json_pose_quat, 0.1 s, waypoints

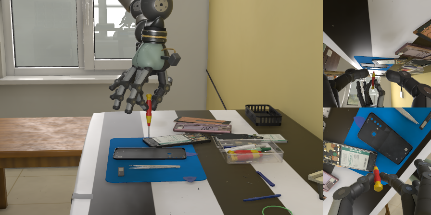R 342 51 806, -8 -4 -100, -79 -60 9, 6, tips 0 -13 144, 23 78 145, 0 10 146, -23 78 145. L 347 263 785, 0 -71 -70, 100 0 0, 29, tips 0 25 129, 23 -102 129, 0 -22 131, -23 -103 129. Base. Camera 307 -1061 1051, 6 97 -22, 100 -6 0
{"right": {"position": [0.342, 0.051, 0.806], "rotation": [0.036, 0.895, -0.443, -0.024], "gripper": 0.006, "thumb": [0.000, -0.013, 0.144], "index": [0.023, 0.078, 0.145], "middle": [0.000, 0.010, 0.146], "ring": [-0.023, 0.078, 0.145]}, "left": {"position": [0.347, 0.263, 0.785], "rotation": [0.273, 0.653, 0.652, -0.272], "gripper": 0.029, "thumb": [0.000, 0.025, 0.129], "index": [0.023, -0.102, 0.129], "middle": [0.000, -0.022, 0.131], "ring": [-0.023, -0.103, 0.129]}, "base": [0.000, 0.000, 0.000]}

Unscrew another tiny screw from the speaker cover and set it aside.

{"right": {"position": [0.341, 0.050, 0.806], "rotation": [0.024, 0.691, -0.722, -0.034], "gripper": 0.000, "thumb": [0.000, 0.006, 0.135], "middle": [0.000, -0.019, 0.130]}, "left": {"position": [0.348, 0.264, 0.786], "rotation": [0.271, 0.654, 0.652, -0.271], "gripper": 0.030, "middle": [0.000, -0.022, 0.130], "ring": [-0.023, -0.102, 0.130]}, "base": [0.000, -0.001, 0.000]}
